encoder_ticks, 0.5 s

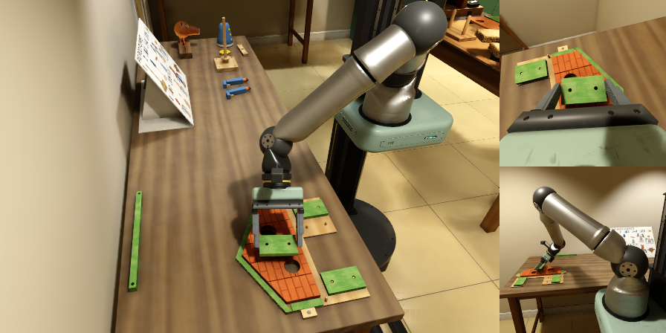R joints 28 53 -44 105 107 58 54, 447 -473 61, 69 -14 -72, -19 -98 1, 84. Torso joints 464. Base. Camera 926 -637 690, -76 16 -63, 21 98 0
2365,2651,1553,3241,3263,2713,2668,84,464,0,0,2048

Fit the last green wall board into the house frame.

2319,2580,1530,3475,3261,2797,2445,74,463,0,0,2048
